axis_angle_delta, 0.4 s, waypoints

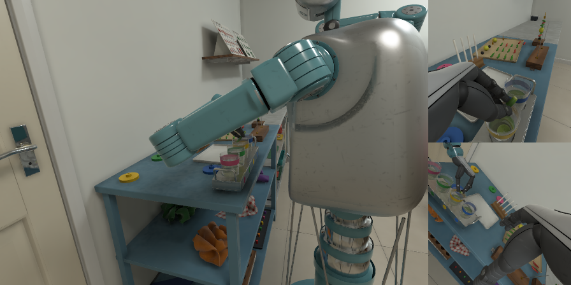R 301 -342 331, 0 0 -100, 87 50 0, 96, tips 15 -12 123, 21 106 124, 4 106 125. L 421 -58 139, -24 -60 -77, -93 37 0, 5, tips 15 -33 125, 22 -54 127, 4 -53 126. Base. Camera -103 705 378, 63 -72 -28, -76 -64 -7

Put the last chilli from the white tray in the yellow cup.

right position: 0.0 0.0 -0.1; rotation: 0.06 -0.06 -1.00 0.3; thumb: 0.0 0.0 0.0
left position: 0.0 0.0 -0.6; rotation: 0.75 0.62 0.22 0.2; gripper: 0.0; thumb: 0.0 -0.8 -0.2; index: 0.0 0.4 -0.2; middle: 0.0 0.3 -0.2
base: 0.0 -0.1 0.0
